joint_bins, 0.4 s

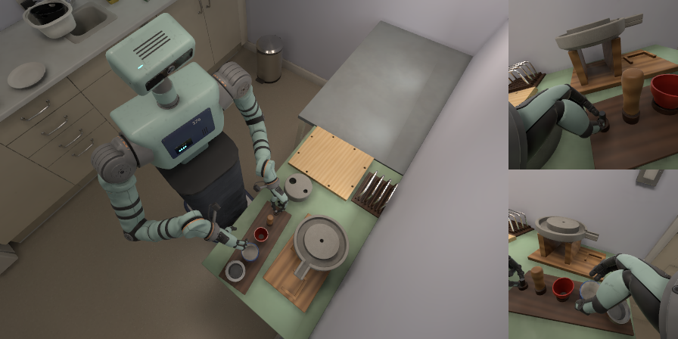R joints 15 25 -25 129 52 -94 84, 402 -80 948, 0 50 -86, 100 -1 0, 48, tips 13 9 104, 18 70 106, 3 70 105. L joints 0 19 -29 117 14 -73 92, 402 120 825, 21 -45 -87, -91 -41 0, 3, tips 13 -28 103, 13 -50 104, 5 -37 62. Torso joints 305. Base. Camera 596 -139 1876, -35 27 -90, 67 74 -4

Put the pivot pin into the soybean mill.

128 128 128 128 128 128 128 152 128 128 128 128 128 128 128 128 128 128 128 128 128 128 128 128 39 128 128 128 128 127 128 128 128 128 128 128 128 128
